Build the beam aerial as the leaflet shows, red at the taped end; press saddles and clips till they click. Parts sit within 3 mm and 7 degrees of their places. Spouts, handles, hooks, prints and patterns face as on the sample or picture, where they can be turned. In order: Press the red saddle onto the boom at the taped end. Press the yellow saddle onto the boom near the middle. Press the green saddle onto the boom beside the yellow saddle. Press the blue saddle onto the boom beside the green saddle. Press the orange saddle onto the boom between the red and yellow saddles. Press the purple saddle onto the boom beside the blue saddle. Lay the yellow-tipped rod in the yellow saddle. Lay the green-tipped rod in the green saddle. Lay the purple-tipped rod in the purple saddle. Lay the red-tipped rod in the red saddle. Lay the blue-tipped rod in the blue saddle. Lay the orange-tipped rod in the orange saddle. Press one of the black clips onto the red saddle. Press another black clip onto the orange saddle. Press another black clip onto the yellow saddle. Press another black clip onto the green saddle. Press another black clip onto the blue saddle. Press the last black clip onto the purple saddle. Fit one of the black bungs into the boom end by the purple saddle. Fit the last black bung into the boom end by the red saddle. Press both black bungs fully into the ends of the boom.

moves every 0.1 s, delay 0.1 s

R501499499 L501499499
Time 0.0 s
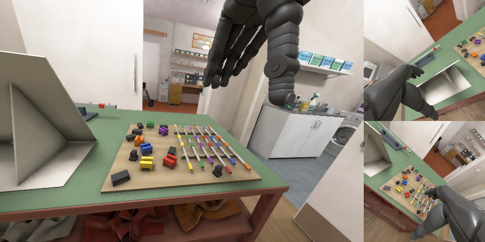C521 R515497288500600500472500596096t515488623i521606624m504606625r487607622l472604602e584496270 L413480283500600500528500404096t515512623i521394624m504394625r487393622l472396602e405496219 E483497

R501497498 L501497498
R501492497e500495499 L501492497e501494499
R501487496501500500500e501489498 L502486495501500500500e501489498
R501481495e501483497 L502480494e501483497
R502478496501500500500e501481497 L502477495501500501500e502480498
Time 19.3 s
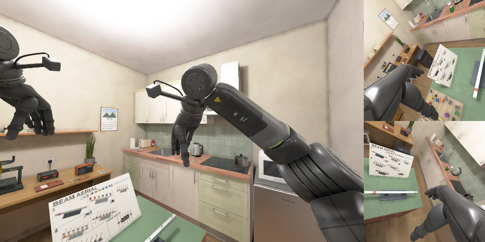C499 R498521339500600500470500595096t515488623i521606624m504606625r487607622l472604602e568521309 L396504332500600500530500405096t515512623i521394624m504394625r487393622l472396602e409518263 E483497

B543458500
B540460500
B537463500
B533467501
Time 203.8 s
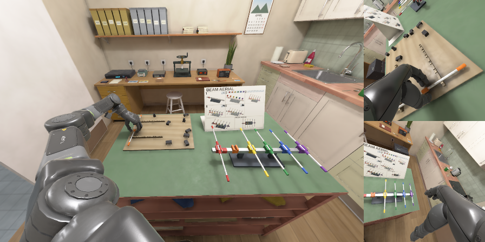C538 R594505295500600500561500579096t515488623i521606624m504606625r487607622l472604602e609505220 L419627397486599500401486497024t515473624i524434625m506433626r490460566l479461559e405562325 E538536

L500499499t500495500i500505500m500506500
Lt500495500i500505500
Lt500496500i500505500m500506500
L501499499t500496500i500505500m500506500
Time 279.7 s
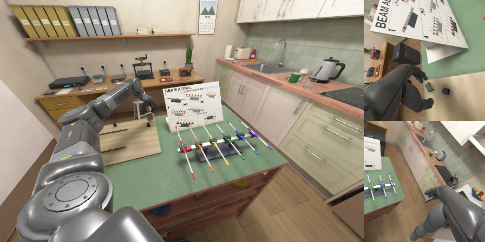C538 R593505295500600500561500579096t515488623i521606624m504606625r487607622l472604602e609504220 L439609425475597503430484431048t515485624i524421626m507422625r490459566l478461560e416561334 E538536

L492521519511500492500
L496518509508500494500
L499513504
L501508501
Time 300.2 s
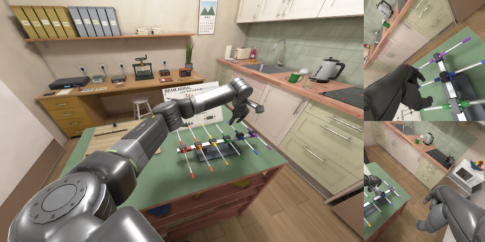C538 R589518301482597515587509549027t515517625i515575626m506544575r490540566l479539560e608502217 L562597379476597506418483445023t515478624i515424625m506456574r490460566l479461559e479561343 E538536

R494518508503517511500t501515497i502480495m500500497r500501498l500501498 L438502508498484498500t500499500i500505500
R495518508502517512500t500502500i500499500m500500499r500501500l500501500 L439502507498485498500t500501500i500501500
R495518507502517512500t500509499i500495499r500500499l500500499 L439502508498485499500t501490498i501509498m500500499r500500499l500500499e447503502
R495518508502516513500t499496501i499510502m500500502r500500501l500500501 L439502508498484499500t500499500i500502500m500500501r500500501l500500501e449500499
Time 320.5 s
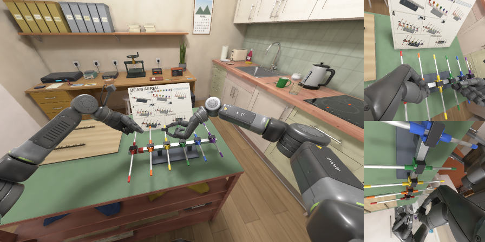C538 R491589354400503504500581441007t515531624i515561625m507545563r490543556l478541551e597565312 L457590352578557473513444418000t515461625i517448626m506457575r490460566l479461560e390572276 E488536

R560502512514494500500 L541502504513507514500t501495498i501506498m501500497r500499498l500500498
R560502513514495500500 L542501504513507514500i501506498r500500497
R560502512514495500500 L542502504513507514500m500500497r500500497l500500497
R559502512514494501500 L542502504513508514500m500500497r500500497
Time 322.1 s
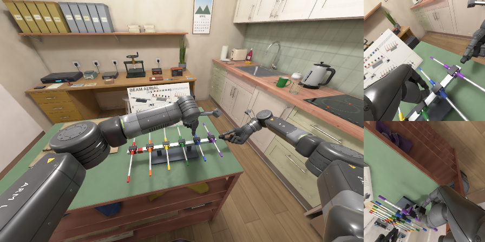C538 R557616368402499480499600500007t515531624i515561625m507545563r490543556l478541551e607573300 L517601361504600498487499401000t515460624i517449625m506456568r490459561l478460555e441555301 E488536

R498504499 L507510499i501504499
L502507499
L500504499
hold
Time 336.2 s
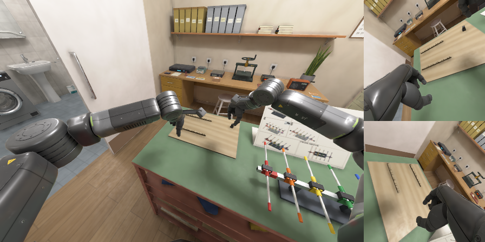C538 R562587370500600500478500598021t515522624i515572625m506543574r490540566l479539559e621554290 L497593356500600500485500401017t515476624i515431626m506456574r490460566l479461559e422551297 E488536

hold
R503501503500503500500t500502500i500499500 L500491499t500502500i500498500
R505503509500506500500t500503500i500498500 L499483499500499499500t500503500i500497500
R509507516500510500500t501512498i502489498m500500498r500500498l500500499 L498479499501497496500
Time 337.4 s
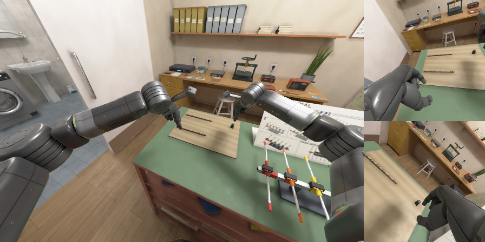C538 R579601398499600499536501593017t515524624i515569625m506544575r490540566l479539560e608558303 L497580356538592504516498401021t515478624i515428626m506456574r490460566l479461559e413554295 E488536

R518521530501520500500 L496491499496488483500
R515523526501520499500 L496491498495488483500
R513524521501518499500 L496491499495489483500
R509523515501515499500 L495490499494489483500
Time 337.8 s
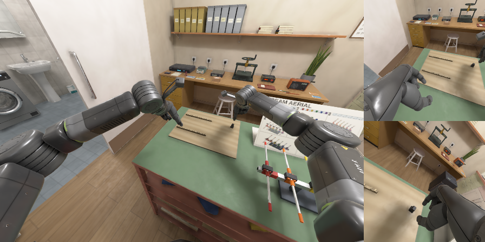C538 R585611408499600499558501581017t515524624i515569625m506544575r490540566l479539560e598561311 L496576356558581506530486406021t515478624i515428626m506456574r490460566l479461559e410558293 E488536

R506519509501510499500 L495491499494490483500
R502514504500506499500 L495491499493491483500
R500510500500502500500 L495492499492491483500
R499505499 L495492500492491483500
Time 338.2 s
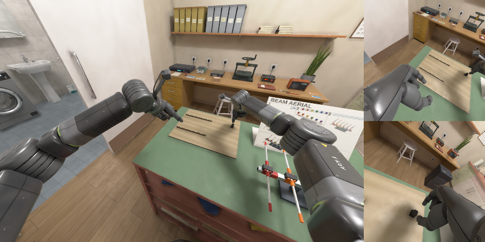C538 R586617410500600499564500577017t515524624i515569625m506544575r490540566l479539560e592563314 L495572356574566508537469412021t515478624i515428626m506456574r490460566l479461559e407563291 E488536

R500502499 L495492500492491482500
L494492500491492482500
L493493501491493482500
L493494501490494483500
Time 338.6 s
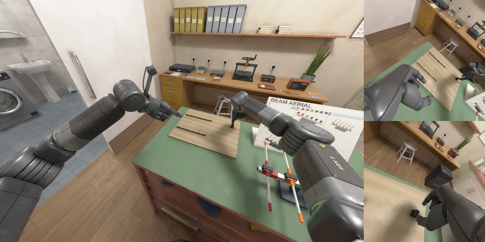C538 R586617410500600500564500577017t515524624i515569625m506544575r490540566l479539560e592564314 L494569357586550509537452420021t515478624i515428626m506456574r490460566l479461559e405568289 E488536

L494493501490495483500
L494493501490495483500e496509495
L493494501490496482500
L492494501489496482500
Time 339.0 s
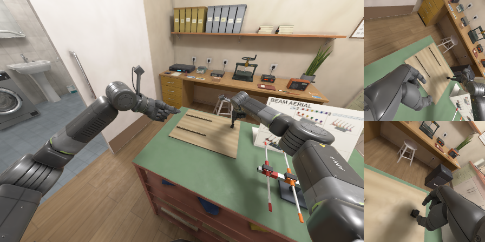C538 R586617410500600500564500577017t515524624i515569625m506544575r490540566l479539560e592564314 L492566358596527510526432432021t515478624i515428626m506456574r490460566l479461559e403572286 E488536

L492495501489497482500
L493495501489498483500
L492496502489499483500
L492495502489499482500
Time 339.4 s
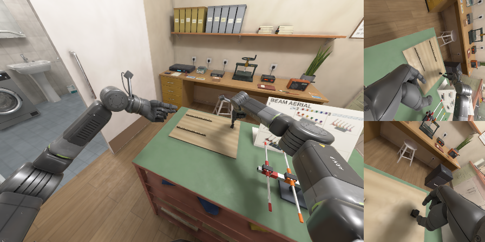C538 R586617410500600500564500577017t515524624i515569625m506544575r490540566l479539560e592564314 L489564359599505510510418444021t515478624i515428626m506456574r490460566l479461559e403578284 E488536

L492496502488500482500
L492497502488501482500
L492497503489501483500
L492498503489502483500
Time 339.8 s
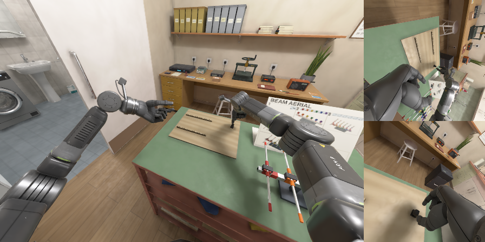C538 R586617410500600500564500577017t515524624i515569625m506544575r490540566l479539560e592564314 L487562361598485510491411456021t515478624i515428626m506456574r490460566l479461559e404584282 E488536

L492499502489503482500
L491499502490504482500
L491499502490504482500
L491499503490505483500
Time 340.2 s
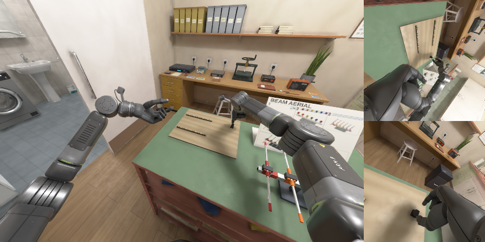C538 R586617410500600500564500577017t515524624i515569625m506544575r490540566l479539560e592564314 L483561362593464510468410470021t515478624i515428626m506456574r490460566l479461559e408590281 E488536

L492500503490506483500
L493500503491506483500
L493500502492506484500
L494500501493505487500
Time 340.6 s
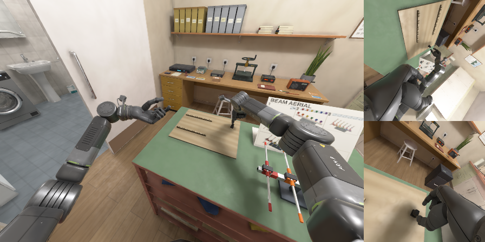C538 R586617410500600500564500577017t515524624i515569625m506544575r490540566l479539560e592564314 L480561364583444509446417485021t515478624i515428626m506456574r490460566l479461559e413593282 E488536

L495500501495504490500
L496500500497503493500
L498499499498502496500
L499499499499501498500
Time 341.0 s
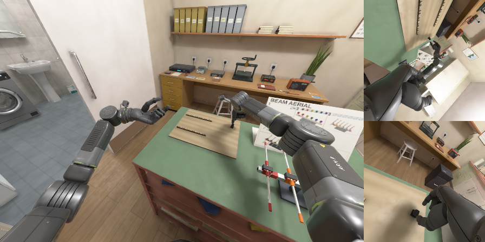C538 R586617410500600500564500577017t515524624i515569625m506544575r490540566l479539560e592564314 L479561364577436508437423493021t515478624i515428626m506456574r490460566l479461559e416595282 E488536

hold
L499499499
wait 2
R499507498500501500500t500503499i500497499m500500499l500500499
R498515497t501508499i501492499m500500498r500500498l500500498
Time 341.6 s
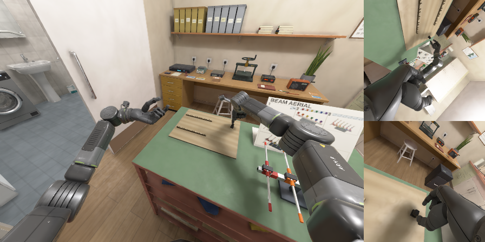C538 R586618410500600500564500577016t515525624i515568625m506544574r490540566l478539560e592564314 L479561364576436508436423493021t515478624i515428626m506456574r490460566l479461559e416595283 E488536

R498519497t500502500i500498500m500500499r500500499l501500500
R499515499t500505499i500495499m500500499r500500499l501500499
R499508499t499497501i499504501m500500501r500500501l500500501
R499503499501501499500t500500501i500500501
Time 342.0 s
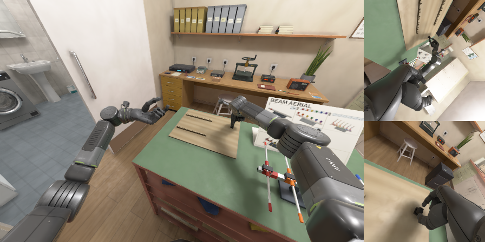C538 R586625410500600499565501576009t515530624i515564625m506544573r490540565l479539559e591567314 L479561364576436508437423493021t515478624i515428626m506456574r490460566l479461559e416595283 E488536

Rt500502501i500498501l500500501
R499500498500500500500t500505500i500494500
Rt500506500i500493500
Rt500505500i501494500
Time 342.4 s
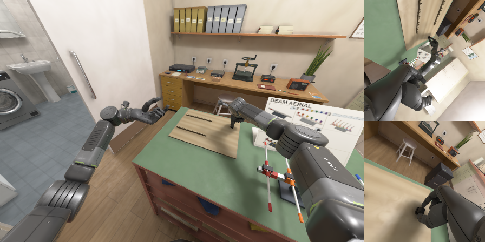C538 R586625410500600500565500576006t515532624i515561626m506544574r490540566l479539560e591567314 L479561364576436508437423493021t515478624i515428626m506456574r490460566l479461559e416595283 E488536

R500498499t500501500
Rt500505498i501494497r500500499l500500499
Rt501510497i501489496m500500497r500500497l501500497
Rt502514495i502488495
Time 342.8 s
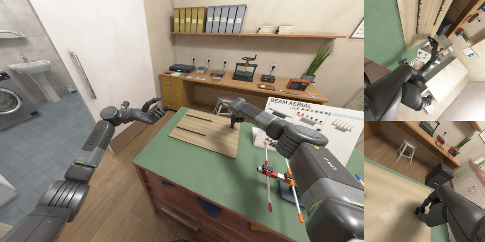C538 R586625410500600500565500576003t515533625i516558626m506544574r490540565l479539559e591567314 L479561364576436508437423493021t515478624i515428626m506456574r490460566l479461559e416595283 E488536

Rm500500497r500500497l501501497
Ri502487496m500500497r500500497l501500497
Rm500500497r500500497l500500498
R499494498m500500497r500500497l500500498 L499502500
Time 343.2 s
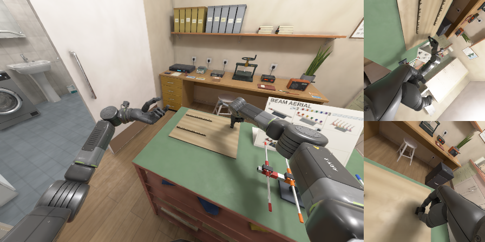C538 R586625410500600500565500576002t515534624i516558626m507544569r490540561l479539555e591567314 L479561364576436508437423493021t515478624i515428626m506456574r490460566l479461559e416595283 E488536

R499486498 L499507503
R499474499500499501500m500500497r500501497l500501498 L499515507500501499500
R497462498500497503500 L500523512
R492452496500495506500 L501528515
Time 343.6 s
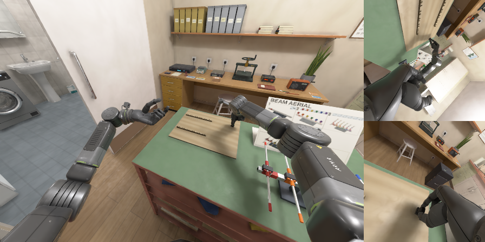C538 R586617410498600500564501577002t515534624i516558626m507544566r490541558l479540553e593563314 L479567368576435507436424493021t515478624i515428626m506456574r490460566l479461559e419594284 E488536

R486447494500492509500m500500497r499501499l500501499 L501530516
R476448491500489512500 L500526513
R467453487500488513500 L500521510
R458461484500488513500m500501499r500501499l500501499 L499514507
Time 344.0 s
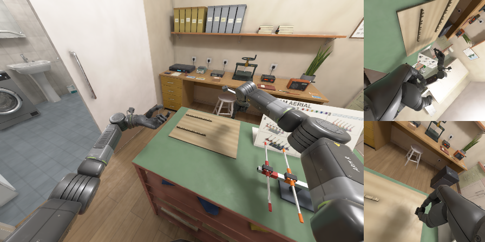C538 R579600407486599499554508584002t515534624i516558626m507544563r490541557l478541552e598557311 L479577373576435507436424493021t515478624i515428626m506456574r490460566l479461559e425591288 E488536

R452471482501488513500 L500509504
R449478482502488513500 L499504503
R447483481502488513500 L500502501
R445484480502489514500
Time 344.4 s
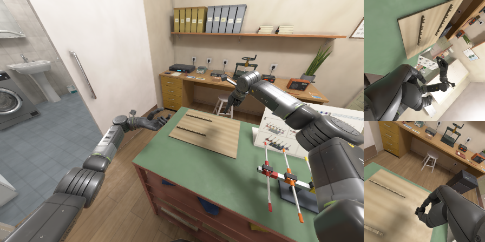C538 R560589401470595497538515591003t515534624i516558626m507545563r490542556l478542551e601556310 L479580375576435507436424493021t515478624i515428626m506456574r490460566l479461559e427588290 E488536

R445485480503489514500
R445485480504489514500
R447485481504489513500
R446485481504490514500 L499499498
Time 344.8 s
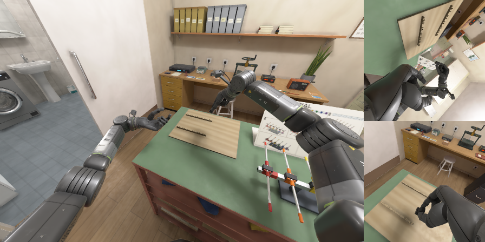C538 R535582392451587495518516597003t515534624i516558626m507545563r490542556l478542551e601558310 L479581375576435507436424493021t515478624i515428626m506456574r490460566l479461559e427588290 E488536

R446486481505490514500
R446486481506490514500
R446486480506490513500
R447486481506491513500
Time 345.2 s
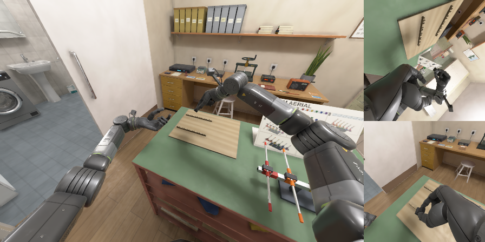C538 R516578386439579493504512599003t515534624i516558626m507545563r490542556l478542551e598562311 L479581375576435507436424493021t515478624i515428626m506456574r490460566l479461559e427588290 E488536

R449486482506492513500
R456488484506493512500
R465490487505495509500
R475493490503496506500
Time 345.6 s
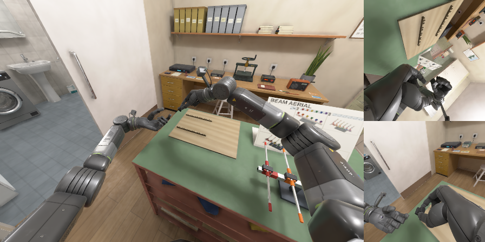C538 R497573379427568492492504600003t515534624i516558626m507545563r490542556l478542551e593566313 L479581375576435507436424493021t515478624i515428626m506456574r490460566l479461559e427588290 E488536

R483495493502498504500
R490497495501499503500
R495498497
hold
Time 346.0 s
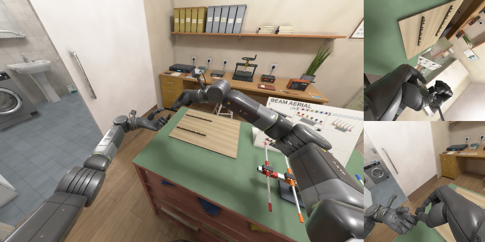C538 R491571377424564492490501599003t515534624i516558626m507545563r490542556l478542551e592567314 L479581375576435507436424493021t515478624i515428626m506456574r490460566l479461559e427588290 E488536

R499499499501500500500
hold
hold
hold
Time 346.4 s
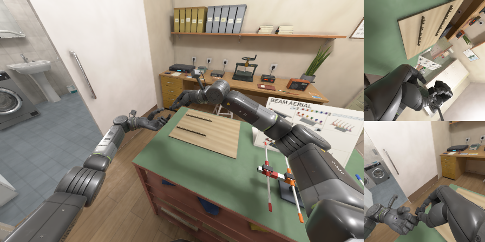C538 R491571377424564492490500599003t515534624i516558626m507545563r490542556l478542551e592567314 L479581375576435507436424493021t515478624i515428626m506456574r490460566l479461559e427588290 E488536

hold
B498495493
B493487480
R502498498 B487478465
B482469452
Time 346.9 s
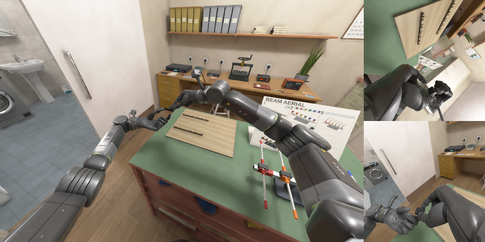C538 R491571376424565492490500599003t515534624i516558626m507545563r490542556l478542551e594567313 L480581375576435508435424493021t515478624i515428626m506456574r490460566l479461559e429588289 E488536

B478462441
B474457433
B472454427
B471453425
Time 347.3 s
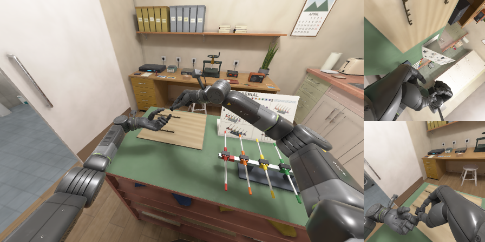C538 R491571376424564492490500599003t515534624i516558626m507545563r490542556l478542551e586567316 L479581375576436507436423493021t515478624i515428626m506456574r490460566l479461559e422589288 E488536

B471454425
B472455427
B475458434
B478463442
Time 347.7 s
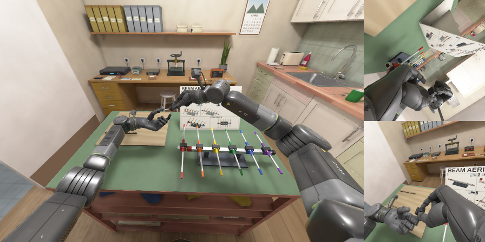C538 R490571377424564492490500599003t515534624i516558626m507545563r490542556l478542551e591567314 L479581375576436507436424493021t515478624i515428626m506456574r490460566l479461559e426588290 E488536

B482470453
B487479466
B493488480
hold
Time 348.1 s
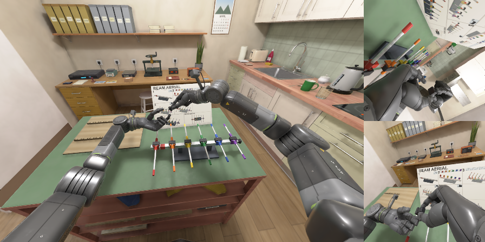C538 R489571377424564492489500599003t515534624i516558626m507545563r490542556l478542551e589567315 L478581376576435507436424493021t515478624i515428626m506456574r490460566l479461559e425588290 E488536

hold
hold
hold
hold
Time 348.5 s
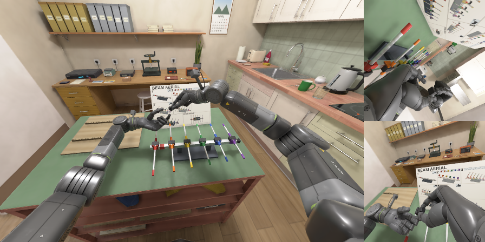C538 R491571377424564492490500599003t515534624i516558626m507545563r490542556l478542551e592567314 L479581375576435508436424493021t515478624i515428626m506456574r490460566l479461559e428588290 E488536

hold
hold
hold
hold
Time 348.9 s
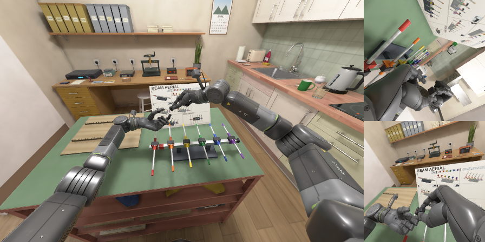C538 R491571377424564492490500599003t515534624i516558626m507545563r490542556l478542551e592567314 L479581375576435507436424493021t515478624i515428626m506456574r490460566l479461559e427588290 E488536

hold
hold
L506494498t500498500i500502500
L511489499500499500500t500493499i500507499m500500499r500500499l500500499
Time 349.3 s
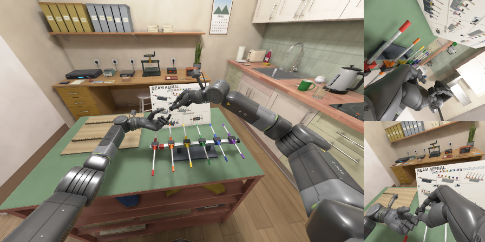C538 R491571377424564492490500599003t515534624i516558626m507545563r490542556l478542551e592567314 L480580375576435508436424493021t515478624i515428626m506456574r490460566l479461559e427588290 E488536

L514487499t500497500i500503500m500501500r500500501l501500500
L511489499t500500501i499500500r500500501l500500501
L507492499m500500501l500500501
Lt500499500i500503500
